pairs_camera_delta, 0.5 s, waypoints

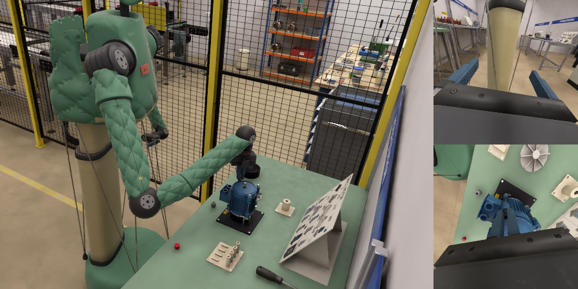R 107 145 1537, -8 88 47, 97 -4 23, 9. L -477 -7 2138, -51 34 -79, -86 -20 47, 110. Base. Camera 1036, 7 -88 -47

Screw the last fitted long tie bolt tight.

R: position x=+0 y=+0 z=+1 rotation rx=+1.1 ry=-12.5 rz=-7.0 grip=+13 | L: position x=+0 y=+0 z=+0 | base forward=+0 left=+0 turn_left=+0.0
